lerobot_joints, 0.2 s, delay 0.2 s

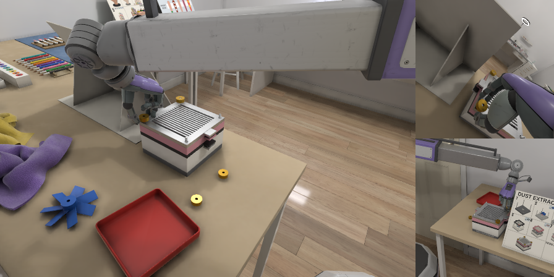R joints -17 82 312 -34 -96 113, 809 113 879, 0 0 -100, -9 -100 0, 32, tips 15 24 122, 24 70 123, 6 71 123, -8 31 78, -18 32 70. Torso joints 695. Base. Camera 391 517 1216, 40 -71 -58, -85 -52 5
{"j1.pos": -16.6, "j2.pos": 81.7, "j3.pos": 312.4, "j4.pos": -34.4, "j5.pos": -95.9, "j6.pos": 112.7, "grip.pos": 34, "thumb_x.pos": 15.1, "thumb_y.pos": 24.0, "thumb_z.pos": 122.3, "index_x.pos": 24.1, "index_y.pos": 70.4, "index_z.pos": 123.4, "middle_x.pos": 6.2, "middle_y.pos": 70.9, "middle_z.pos": 122.7, "ring_x.pos": -8.4, "ring_y.pos": 31.3, "ring_z.pos": 78.1, "little_x.pos": -18.1, "little_y.pos": 32.3, "little_z.pos": 70.3, "t1.pos": 694.6, "forward.pos": 0.0, "left.pos": 0.0, "turn_left.pos": 0.0}

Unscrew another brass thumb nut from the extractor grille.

{"j1.pos": -16.6, "j2.pos": 81.7, "j3.pos": 314.3, "j4.pos": -34.4, "j5.pos": -96.2, "j6.pos": 112.6, "grip.pos": 23, "thumb_x.pos": 15.1, "thumb_y.pos": 30.0, "thumb_z.pos": 121.3, "index_x.pos": 24.1, "index_y.pos": 61.5, "index_z.pos": 122.4, "middle_x.pos": 6.2, "middle_y.pos": 65.9, "middle_z.pos": 122.7, "ring_x.pos": -8.4, "ring_y.pos": 31.1, "ring_z.pos": 77.6, "little_x.pos": -17.9, "little_y.pos": 32.6, "little_z.pos": 71.0, "t1.pos": 694.6, "forward.pos": 0.0, "left.pos": 0.0, "turn_left.pos": 0.0}
